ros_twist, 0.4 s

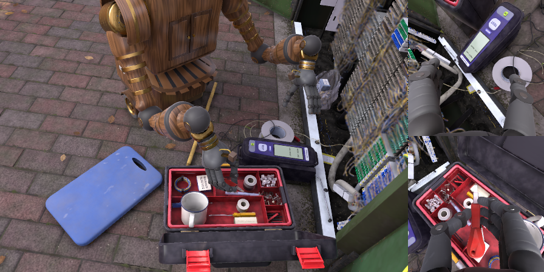R 676 -218 292, 63 14 -76, 19 -98 -2, 11, tips 0 -16 144, 23 12 146, 0 13 147, -23 11 146. L 565 245 279, 44 -39 -81, -87 4 -49, 126, tips 0 76 145, 23 -74 147, 0 -74 147, -23 -74 147. Camera 968 -628 1097, -47 44 -77, 61 79 8

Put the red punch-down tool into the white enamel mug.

right_twist: {linear: {x: -0.088, y: -0.079, z: 0.070}, angular: {x: -0.12, y: -0.83, z: 0.69}}
right_gripper: {position: 0.000}
right_thumb: {thumb_x: 0.000, thumb_y: 0.000, thumb_z: 0.000}
right_index: {index_x: 0.000, index_y: 0.000, index_z: 0.000}
right_middle: {middle_x: 0.000, middle_y: 0.000, middle_z: 0.000}
right_ring: {ring_x: 0.000, ring_y: 0.000, ring_z: 0.000}
left_twist: {linear: {x: 0.000, y: 0.007, z: 0.000}, angular: {x: 0.00, y: 0.00, z: 0.01}}
left_gripper: {position: 0.126}
left_thumb: {thumb_x: 0.000, thumb_y: 0.000, thumb_z: 0.000}
left_index: {index_x: 0.000, index_y: 0.000, index_z: 0.000}
left_middle: {middle_x: 0.000, middle_y: 0.000, middle_z: 0.000}
left_ring: {ring_x: 0.000, ring_y: 0.000, ring_z: 0.000}
